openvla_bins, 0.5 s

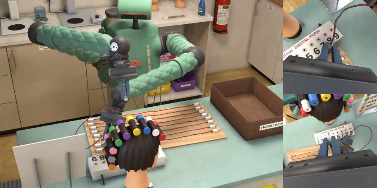R -67 8 1635, 11 99 8, -97 13 -22, 12. L -156 205 1743, -29 95 -8, -85 -22 48, 12. Base. Camera 1210, 0 -85 -52

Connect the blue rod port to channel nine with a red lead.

151 151 106 127 118 124 0 104 152 96 107 103 145 0 128 128 128
